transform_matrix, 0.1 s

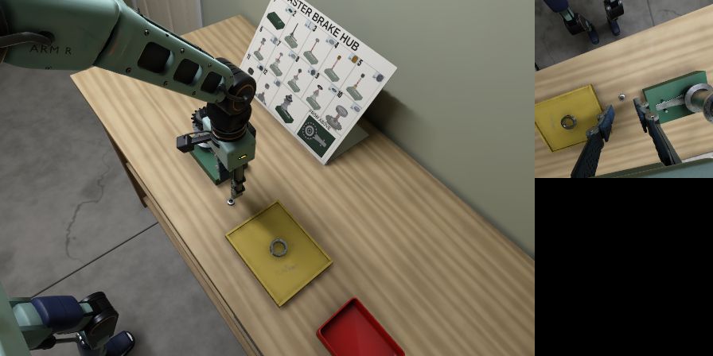R 544 27 942, 1 0 -100, 9 100 0, 44. Base. Camera 317 -296 1573, 40 37 -84, 77 -64 8
matrix: -0.996 0.092 0.006 0.544 0.092 0.996 0.004 0.027 -0.005 0.005 -1.000 0.942; gripper: 0.044
base: 0.000 0.000 0.000

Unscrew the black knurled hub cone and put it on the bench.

matrix: -0.988 0.153 -0.006 0.548 0.153 0.988 0.006 0.042 0.007 0.005 -1.000 0.989
